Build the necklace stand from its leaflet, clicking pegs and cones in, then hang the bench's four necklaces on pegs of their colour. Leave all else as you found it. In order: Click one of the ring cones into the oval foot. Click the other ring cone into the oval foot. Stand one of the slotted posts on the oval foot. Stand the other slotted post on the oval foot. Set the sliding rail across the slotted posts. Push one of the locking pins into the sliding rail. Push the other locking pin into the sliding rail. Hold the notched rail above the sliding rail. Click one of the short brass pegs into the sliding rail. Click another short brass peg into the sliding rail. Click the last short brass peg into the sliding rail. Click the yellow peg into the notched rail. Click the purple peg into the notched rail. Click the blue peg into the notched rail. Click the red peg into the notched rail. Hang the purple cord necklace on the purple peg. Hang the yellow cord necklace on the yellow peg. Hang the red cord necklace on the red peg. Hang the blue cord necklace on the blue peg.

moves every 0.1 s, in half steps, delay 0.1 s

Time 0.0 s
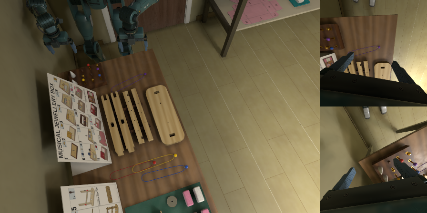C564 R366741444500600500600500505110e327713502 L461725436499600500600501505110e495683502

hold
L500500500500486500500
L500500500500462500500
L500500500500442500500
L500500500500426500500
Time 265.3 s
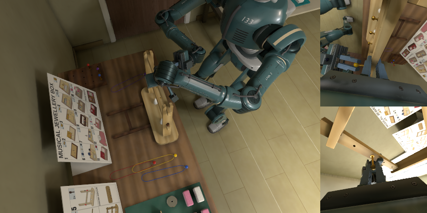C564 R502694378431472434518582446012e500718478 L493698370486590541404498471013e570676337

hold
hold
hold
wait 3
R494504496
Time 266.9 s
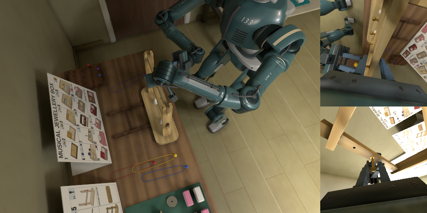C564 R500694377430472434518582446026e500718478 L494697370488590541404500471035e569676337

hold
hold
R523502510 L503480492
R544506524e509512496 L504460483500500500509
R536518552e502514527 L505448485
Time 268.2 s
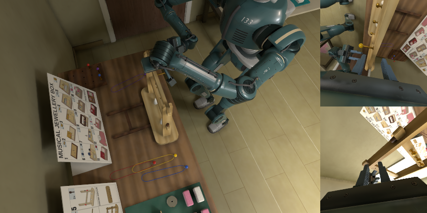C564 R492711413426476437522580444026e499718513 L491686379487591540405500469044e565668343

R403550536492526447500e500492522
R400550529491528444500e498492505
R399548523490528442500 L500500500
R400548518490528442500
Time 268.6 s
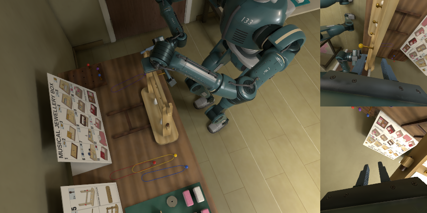C564 R471722420412505453539563433026e500716519 L491686379486591540405500469044e565668343

R403548515490526442500
R405548514491526444500
R406548513491524445500e485482478
R406546513491524445500
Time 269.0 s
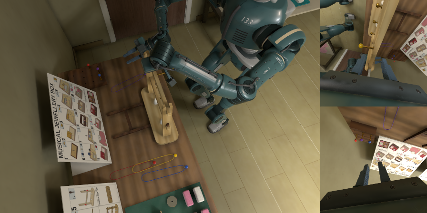C564 R449732423414540469547539421026e498714516 L491686379486591540405500469044e565669343

R406544513492524447500
R409542515492522452500
R411540514493520455500
R415538512492518458500
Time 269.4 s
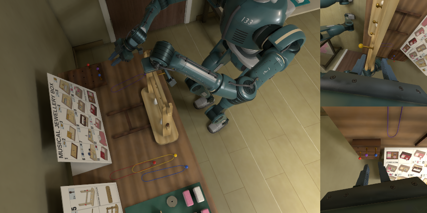C564 R428741426430569480542517411026e495711509 L491686379486591540405500469044e565669343

R423536511493516462500
R435530511496514467500
R449522507497512475500
R472512505499506486500
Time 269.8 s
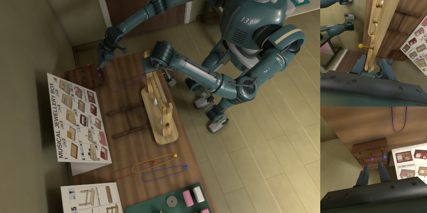C564 R412748429449585484533502406026e492706494 L491686379486591540405500469044e565669343

hold
R498500501500500500500
hold
hold
hold
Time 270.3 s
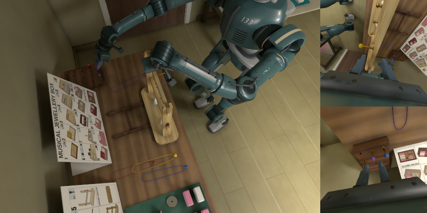C564 R410749429453587484531500405026e492703488 L491686379487591540405500469044e565669343

hold
hold
R501498502
R501498504
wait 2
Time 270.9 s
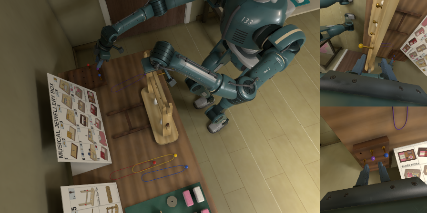C564 R410749430453587484532500405026e492703489 L491686379487591540405500469044e565669343

hold
R497518497 L496516506500502500500
R492534497 L494532513499504498500
R490538496 L493540516
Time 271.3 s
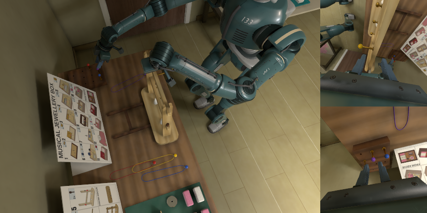C564 R409753429453587484532500405026e492704487 L490689380488591540405500470044e564670343

R487532494 L495536515500502500500
R487528494 L496532517
R487524494 L496528512
R493514498 L497518508
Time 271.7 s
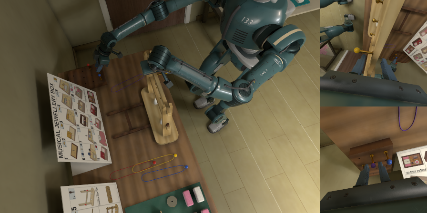C564 R406759428453587484532500405026e494704479 L489696383488591540404500471044e563675343

R497504499 L499506503
hold
hold
hold
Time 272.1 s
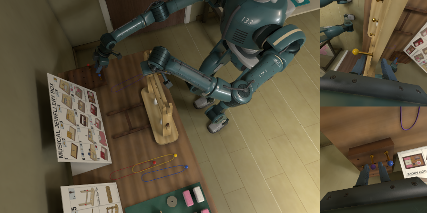C564 R406760428453587484532500405026e494704478 L489697384488591540404500471044e563675343

R501500502501500502474 L500500500500500500460
L500500500500500500460
R500502500500500500500 L500500500500500500460
L500500500500500500465
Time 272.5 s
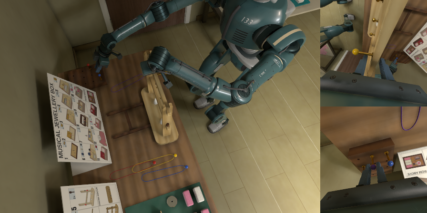C564 R406760428452586484532500405014e494704479 L489697384488591540404500471030e563675343

R500500500
hold
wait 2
L500504500
L500512500
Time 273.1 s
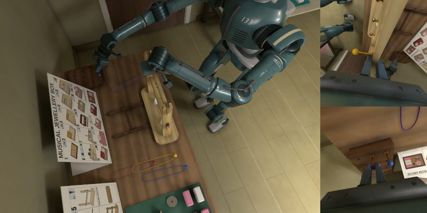C564 R406760428452586484532500405012e494704479 L489697384488591540404500471013e563675343

L500520500
L499528498
L499532498
L497534499
